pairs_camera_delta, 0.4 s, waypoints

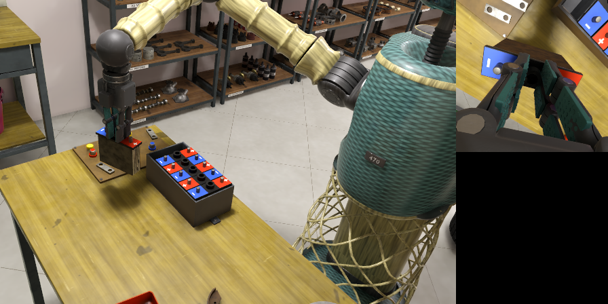R -292 -56 1126, -11 82 57, 88 35 -33, 19. Base. Camera 835, 11 -81 -57

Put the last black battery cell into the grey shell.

position x=+31 y=-29 z=+5 rotation rx=-2.6 ry=+21.1 rz=+14.3 grip=-19 | base forward=+0 left=+0 turn_left=+0.0
